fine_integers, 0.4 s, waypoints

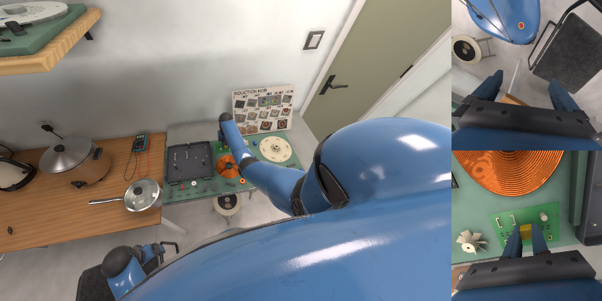R 618 -297 839, 0 0 -100, 31 95 0, 23. L 221 248 861, 0 0 -100, -20 98 0, 94. Base. Camera 95 -32 1620, 51 -26 -82, -45 -89 0
61805,-29720,83918,-4891,-31008,-70,2304,22076,24806,86099,3125,-31231,35,9400,0,0,0

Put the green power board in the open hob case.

61304,-27801,89335,-1147,-31378,-75,1,22071,24807,86098,3124,-31231,36,9400,14,-6,0
